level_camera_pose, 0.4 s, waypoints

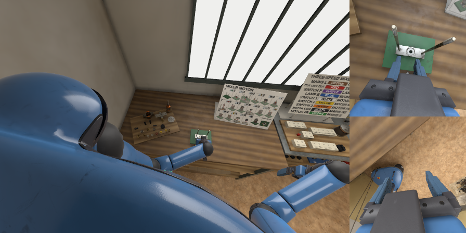R 592 720 76, 0 100 0, 87 0 -50, 94. L 189 871 345, 7 83 56, 99 0 -12, 37. Base. Head 30 58. Camera 922, 0 85 53, 100 0 0
R648680269500600500587500450094 L547718336507583556599500488037 B500500500 E500500

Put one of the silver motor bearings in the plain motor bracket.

L530716341502584554600500495034
